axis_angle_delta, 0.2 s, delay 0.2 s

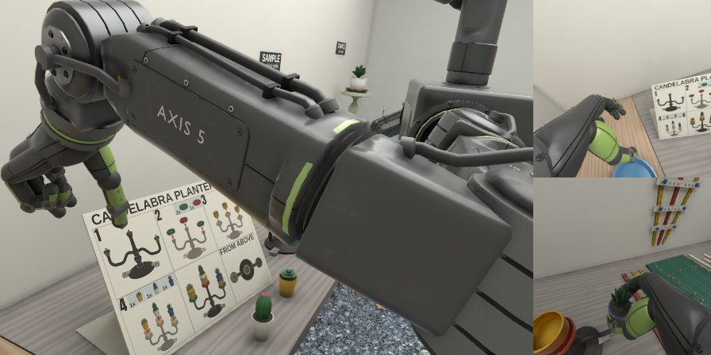R 329 -478 182, 42 35 -84, 63 -77 0, 38, tips 16 19 124, 24 72 126, 6 72 125, -10 43 56, -22 42 51. L 436 367 361, -4 -37 -93, -100 9 0, 62, tips 15 -8 124, 24 -86 126, 6 -85 126, -10 -40 66, -22 -39 60. Base. Camera 147 725 545, 23 -93 -29, -96 -27 9

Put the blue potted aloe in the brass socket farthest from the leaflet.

right position: 0.0 0.0 -0.1; rotation: -0.89 0.46 0.00 0.5; gripper: 4.0; thumb: 0.0 -0.2 0.0; index: 0.0 0.2 0.0; middle: 0.0 0.2 0.0; ring: 0.0 0.0 0.0; little: 0.1 -0.1 0.1
left position: 0.0 0.0 0.0; rotation: -0.83 0.55 -0.04 0.1; gripper: 6.2; thumb: 0.0 0.0 0.0; index: 0.0 0.0 0.0; middle: 0.0 0.0 0.0; ring: 0.0 0.0 0.0; little: 0.1 0.0 -0.1
base: 0.0 0.0 0.0
